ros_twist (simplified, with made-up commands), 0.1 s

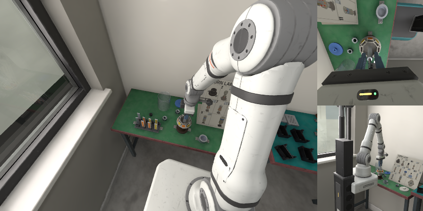R 432 146 918, 1 0 -100, -99 -15 -1, 25. Base. Camera -6 172 1547, 58 18 -80, 30 -95 0

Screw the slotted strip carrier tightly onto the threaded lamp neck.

twist: {linear: {x: 0.000, y: 0.000, z: 0.000}, angular: {x: 0.02, y: -0.01, z: 2.07}}
gripper: {position: 0.025}
cmd_vel: {linear: {x: 0.000, y: 0.000}, angular: {z: 0.00}}
